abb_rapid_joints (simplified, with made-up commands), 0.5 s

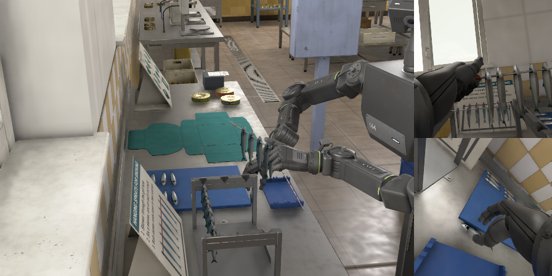R joints 35 61 -65 127 18 -80 86, 435 -244 50, 0 0 -100, 94 -33 0, 29, tips 12 19 104, 20 60 105, 6 60 105, -9 33 56, -18 33 50. L joints 72 47 -95 131 -25 -61 131, 511 24 279, 59 -64 -49, -73 -16 -67, 0, tips 45 -84 65, 19 -39 47, 4 -37 45, -10 -35 39, -24 -37 42. Torso joints 825. Base. Camera 1015 1214 890, -25 -89 -39, -96 28 -2
T_ROB_R: MoveAbsJ [35.0,61.2,-65.4,126.7,18.2,-79.9,86.1], v10, fine, tool0;
T_ROB_R: g_MoveTo 29.1;
T_ROB_R: Set_thumb [12.4,18.5,104.5];
T_ROB_R: Set_index [19.9,60.2,105.5];
T_ROB_R: Set_middle [5.6,60.3,104.8];
T_ROB_R: Set_ring [-8.7,33.4,55.8];
T_ROB_R: Set_little [-18.1,33.0,50.2];
T_ROB_L: MoveAbsJ [72.3,47.3,-95.1,131.1,-24.8,-61.4,130.7], v10, fine, tool0;
T_ROB_L: g_MoveTo 0.0;
T_ROB_L: Set_thumb [45.3,-83.9,65.4];
T_ROB_L: Set_index [19.2,-38.8,46.7];
T_ROB_L: Set_middle [4.2,-37.5,44.5];
T_ROB_L: Set_ring [-10.5,-35.1,38.8];
T_ROB_L: Set_little [-24.2,-36.9,42.0];
Set_torso [825.5];
Set_base [0.0,0.0,0.0];

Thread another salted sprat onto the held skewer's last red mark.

T_ROB_R: MoveAbsJ [31.5,64.4,-65.9,125.6,16.2,-75.5,88.0], v60, fine, tool0;
T_ROB_R: g_MoveTo 17.8;
T_ROB_R: Set_thumb [12.8,25.0,103.7];
T_ROB_R: Set_index [19.9,56.5,105.2];
T_ROB_R: Set_middle [5.6,57.2,104.8];
T_ROB_R: Set_ring [-8.6,33.3,54.9];
T_ROB_R: Set_little [-17.3,32.9,49.6];
T_ROB_L: MoveAbsJ [72.3,47.3,-95.0,131.2,-24.8,-61.3,130.8], v10, fine, tool0;
T_ROB_L: Set_thumb [45.6,-83.7,65.6];
T_ROB_L: Set_index [19.4,-40.6,45.8];
T_ROB_L: Set_middle [4.2,-38.4,44.1];
T_ROB_L: Set_ring [-10.5,-36.3,38.1];
T_ROB_L: Set_little [-24.3,-37.1,41.9];
Set_base [0.0,-0.1,0.0];
